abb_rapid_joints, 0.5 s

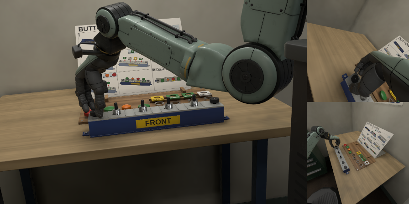R joints -41 5 107 -9 -76 13, 501 336 66, 1 0 -100, 90 44 1, 42, tips 24 23 149, 31 84 150, 8 84 150, -13 48 80. Torso joints 746. Base. Camera -371 326 331, 94 -17 -29, -19 -98 -7
MoveAbsJ [-40.7,5.2,107.2,-9.4,-75.7,13.5], vmax, fine, tool0;
g_MoveTo 41.8;
Set_thumb [23.8,23.3,149.3];
Set_index [30.6,84.3,150.1];
Set_middle [8.4,84.2,149.9];
Set_ring [-13.4,48.4,79.6];
Set_torso [746.4];
Set_base [0.0,0.0,0.0];

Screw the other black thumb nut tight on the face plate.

MoveAbsJ [-32.8,7.5,104.3,14.5,-77.0,-23.3], vmax, fine, tool0;
g_MoveTo 39.0;
Set_thumb [19.4,27.1,148.7];
Set_index [30.6,85.1,150.1];
Set_middle [8.3,84.7,149.9];
Set_ring [-13.6,48.6,78.8];
Set_base [0.1,0.0,0.0];
